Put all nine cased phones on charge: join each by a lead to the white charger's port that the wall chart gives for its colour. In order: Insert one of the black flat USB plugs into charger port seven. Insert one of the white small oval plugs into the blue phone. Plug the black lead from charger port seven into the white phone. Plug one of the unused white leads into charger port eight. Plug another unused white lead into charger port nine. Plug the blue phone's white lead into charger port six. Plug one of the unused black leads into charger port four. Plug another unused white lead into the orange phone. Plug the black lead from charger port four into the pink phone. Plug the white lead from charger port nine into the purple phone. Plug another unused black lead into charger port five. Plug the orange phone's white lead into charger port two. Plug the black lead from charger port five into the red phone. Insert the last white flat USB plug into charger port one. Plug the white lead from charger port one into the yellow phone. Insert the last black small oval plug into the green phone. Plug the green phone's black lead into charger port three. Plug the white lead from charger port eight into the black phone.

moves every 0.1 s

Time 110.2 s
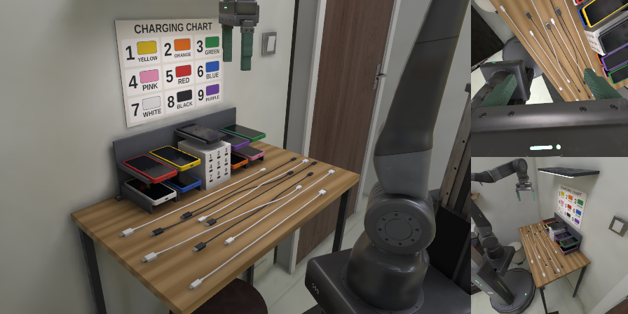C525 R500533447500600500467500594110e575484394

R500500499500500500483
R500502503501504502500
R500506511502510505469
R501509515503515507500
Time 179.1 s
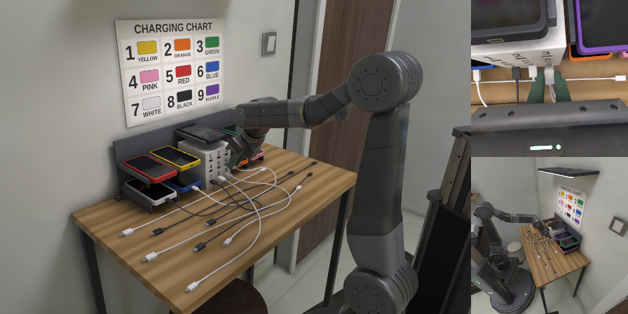C525 R498619498463587533567500574015e566532406

R495499505
R494499505
R493499506
R491499507
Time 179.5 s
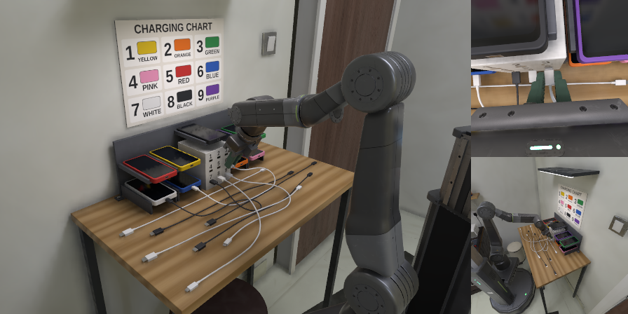C525 R497619499464588532567501574015e564533409

R490499508
R493499506
hold
R497499502
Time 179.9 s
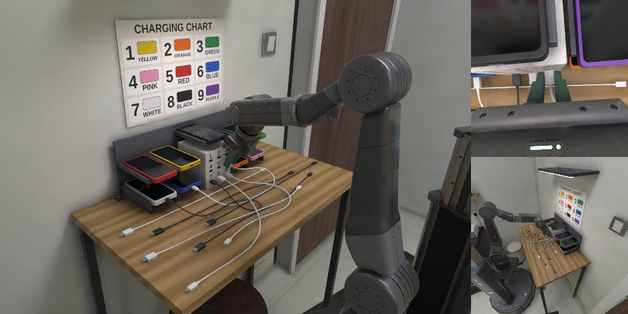C525 R496619500465588532567501574015e563533410

R501499498
R502499497
hold
hold
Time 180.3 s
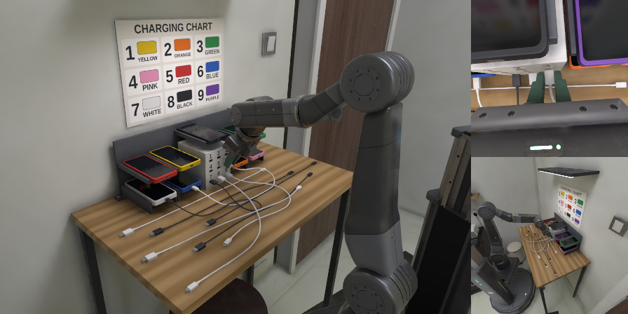C525 R496620500463587534568500574015e564533408

R501499498500500500510
R502499498500500500508
hold
hold
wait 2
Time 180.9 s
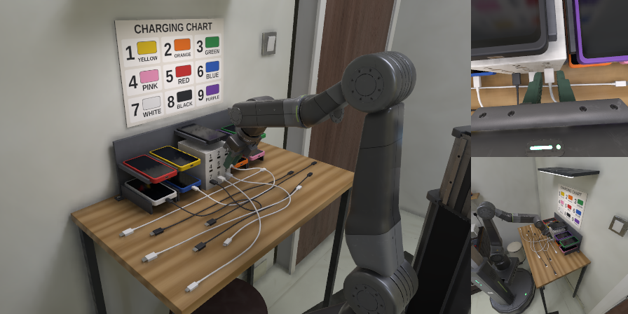C525 R496619500463587533568500574023e564532408

R500497498500499500500
R502486488500495500500
R503475478500491500500
R498476471500487500500
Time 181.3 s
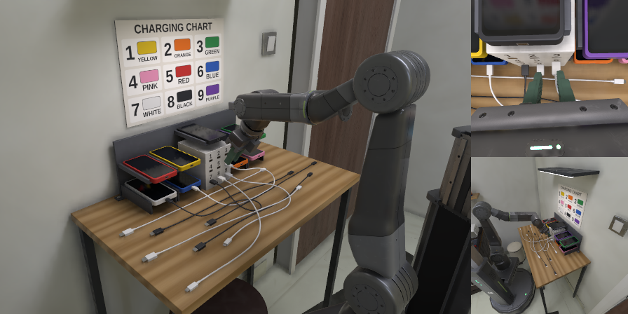C525 R497612493460587530560500580023e568531404

R491485469500484500500
R486491468500483500500
R485495468500482500500
R483497469500482500500
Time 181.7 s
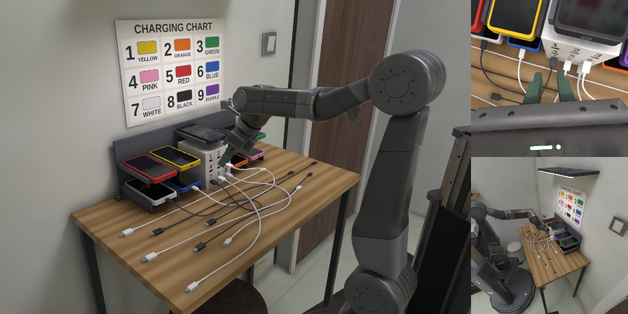C525 R491609480454587519537500593023e572531399

R482499469499482500500
R481500469499482500500
R481501470500482500500
R481502471500482500500
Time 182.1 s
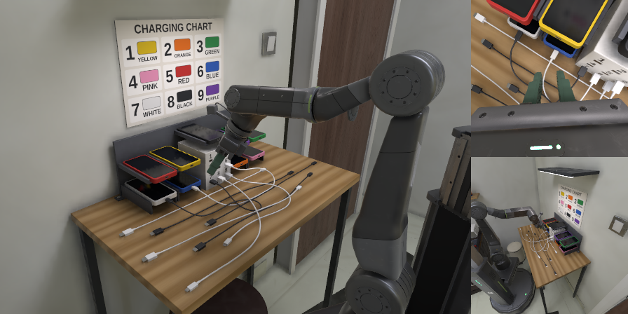C525 R483609467451587506511500599023e572531398

R480503471500483500500
R480503471500483500500
R480503471499482500500
R479503472499482501500
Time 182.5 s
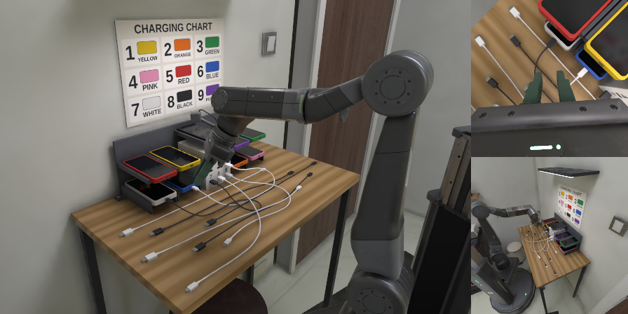C525 R474611454451587492484500599023e569531399

R478505473500482501500
R478505474500482500500
R478505474500483500500
R478507475500483500500
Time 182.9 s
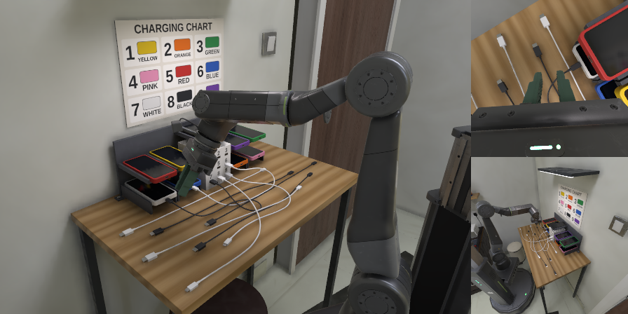C525 R464613443455587480459500591023e562532401

R479509475499482500500
R479512475499482500500
R480514477500483501500
R484517481500488501500
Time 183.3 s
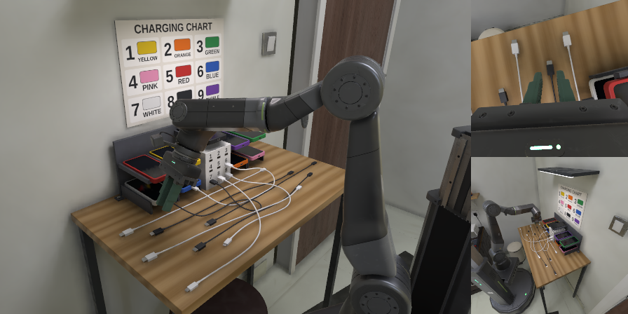C525 R455619433461587468437500578023e552534404

R488518486500492500500
R494511492
R498504497
hold
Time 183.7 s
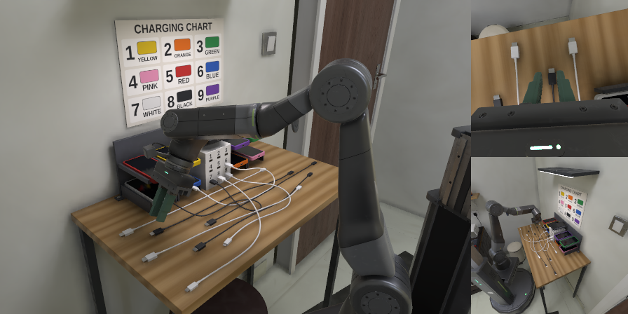C525 R452624430463587467433500574023e547536405

hold
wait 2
R502499500
hold
R502499499
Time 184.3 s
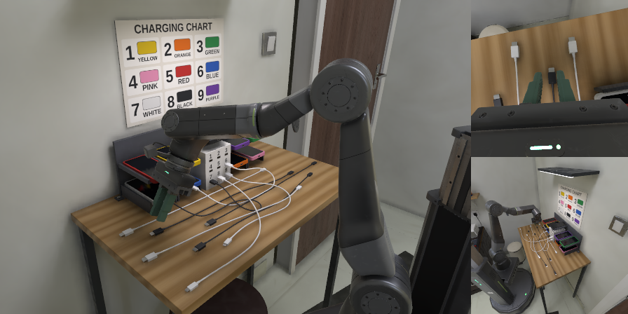C525 R453624431463587467433500575023e548536405

hold
hold
R500515501
R500530503
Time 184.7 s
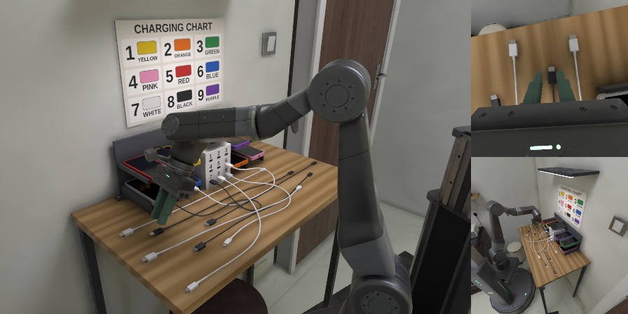C525 R453628431463587466433501575023e547536405

R500527502
R500514501
R501505500
hold
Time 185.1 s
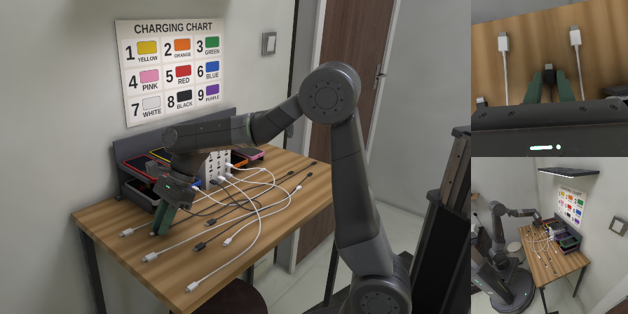C525 R452634431463587466433500575023e543538407

hold
R501500499500500500477
hold
hold
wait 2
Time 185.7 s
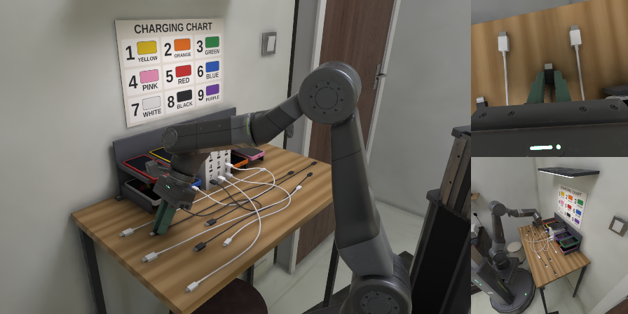C525 R452634431463587466433500574015e543538407

hold
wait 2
R505487498500506500500
R509476497500512500500
R514474497500516500500
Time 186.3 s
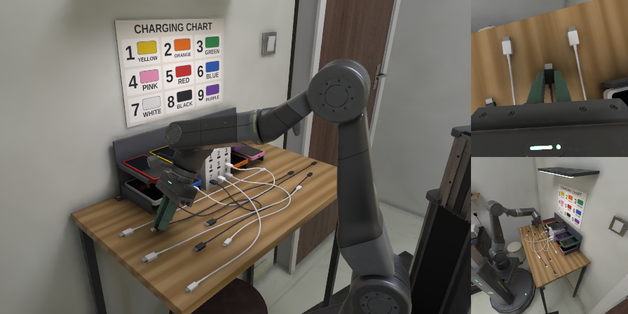C525 R454629431460587470440500580015e548535405

R515480498500518500500
R517484498500519500500
R519486497500519500500
R521488497501518500500
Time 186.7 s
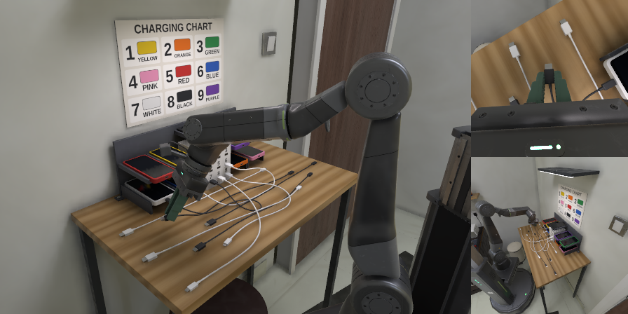C525 R461622430453587482465501594015e562532398

R522490498501518500500
R522491498500519500500
R522492498500519500500
R522493499500519500500
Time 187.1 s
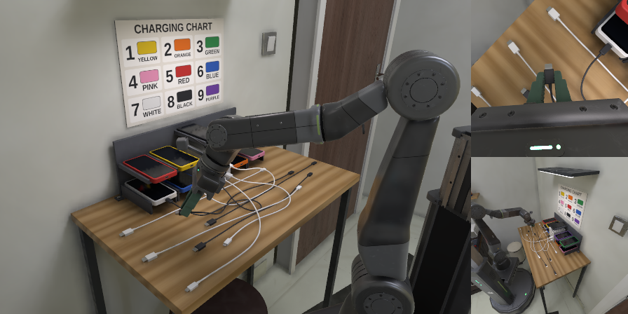C525 R471618430450587496493500600015e576530393

R523494499500518500500
R523494501500518500500
R523494502500519500500
R523495504500519499500
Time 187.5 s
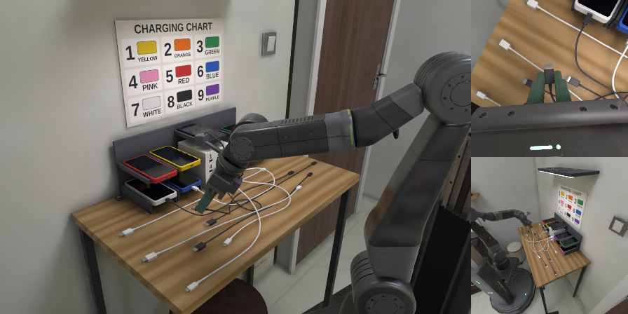C525 R481615430451587510521500598015e589531390

R523496506500519499500
R522497508500519500500
R518497507500516500500
R510498504
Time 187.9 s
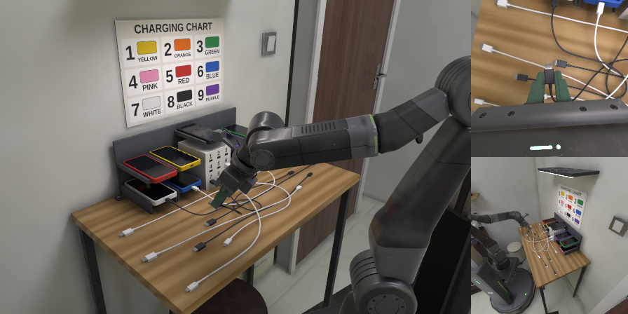C525 R490614433456587523546500589015e597532389

R503500501500502500500
hold
hold
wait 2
R499500500
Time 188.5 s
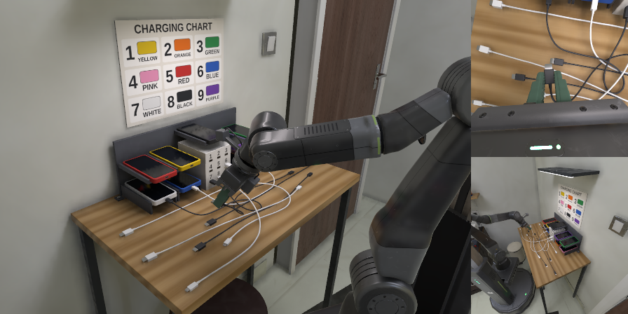C525 R491614434456587523548500588015e598532389

R498500500
hold
hold
hold
R511498520500506500500
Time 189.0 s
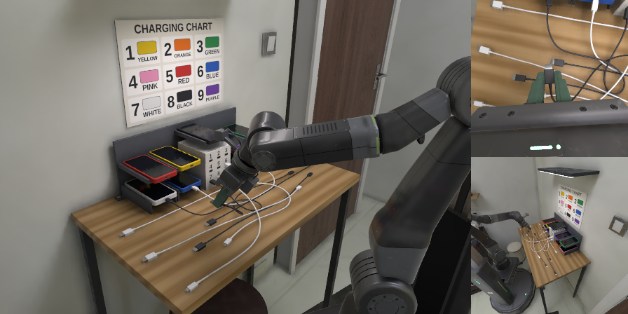C525 R491614434456587523548500588015e597532389

R523496541500511500500
R532496546501513500500
R536497543501513499500
R532498543501510499500
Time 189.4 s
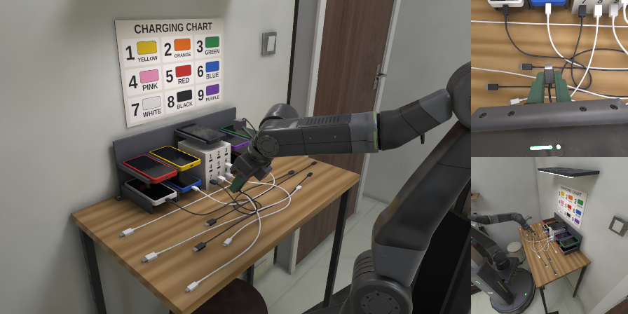C525 R503612452460587531562501578015e597532384

R521498544501508499500
R497499544
R475500541
R464507538
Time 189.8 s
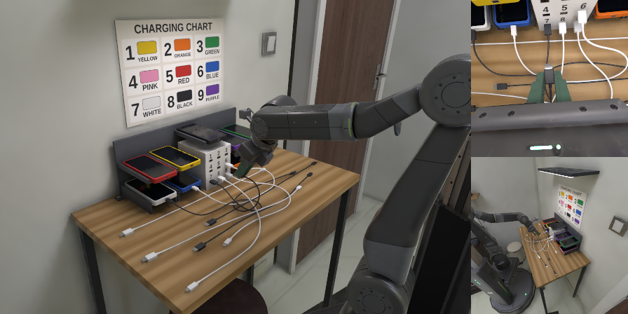C525 R505612468463587534567500574015e585530388

R463513535
R469516529
R477516521
R487509511
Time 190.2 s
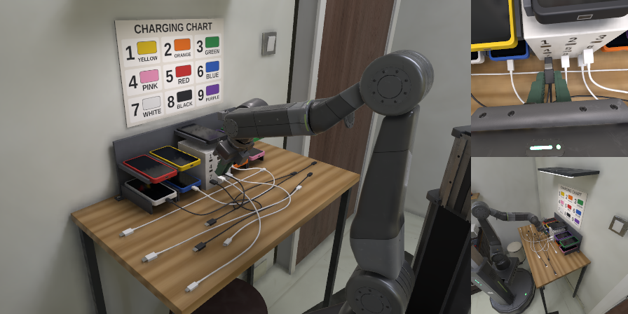C525 R489618484464587534567499574015e568531401

hold
hold
hold
R500500499
hold
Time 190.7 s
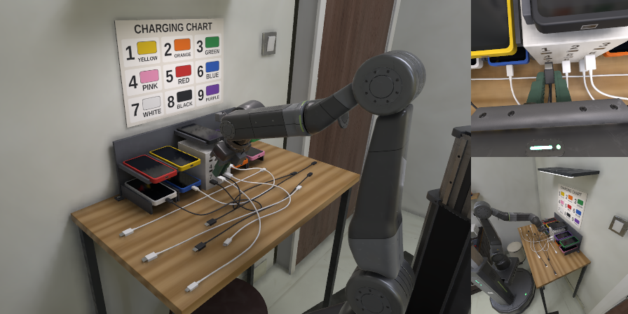C525 R488619484463587534567499574015e566531402

R499500500
R496501502
R494501504
R494500504
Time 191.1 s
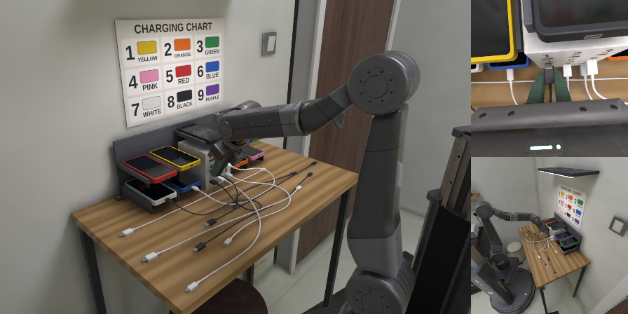C525 R486620486464587534567499574015e565532403

R495499504
R493500506
R492500507500500501500
R490500508
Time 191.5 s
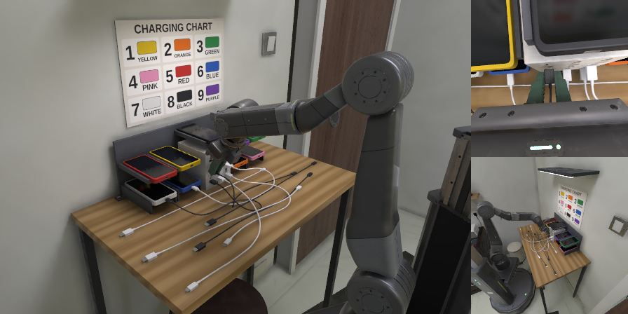C525 R485619487464587533568500574015e562532405

R492500506
R492500506
R495500504
R499500500
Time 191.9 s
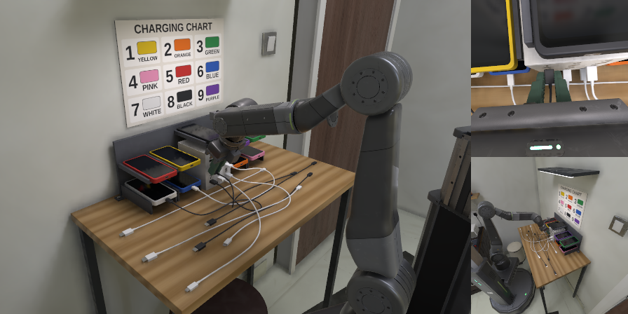C525 R485619487465588532568500574015e562532405

R501500497
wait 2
R501500498
hold
R501500498500500500510
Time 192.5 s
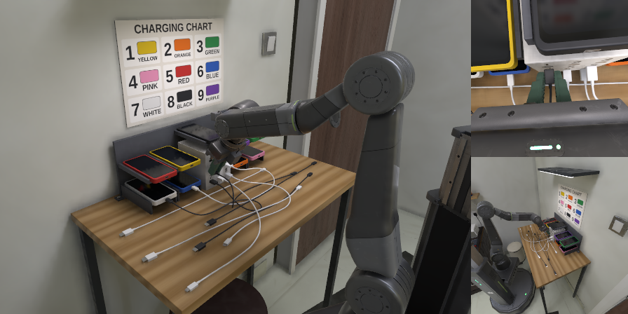C525 R485620487463587534568500574015e563532404

R501499498500500500508
hold
hold
R507491497
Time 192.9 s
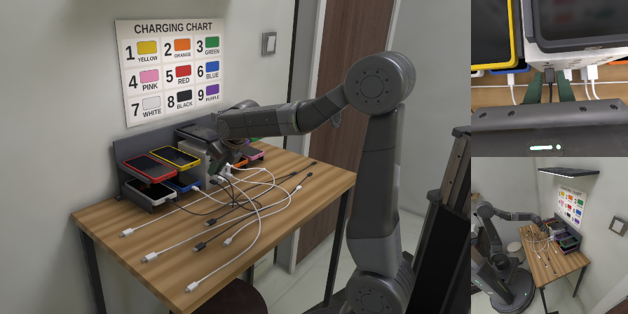C525 R485619487463587534568500574023e563532404

R519476495
R532471498500500500495
R540480508
R542492518500500500491
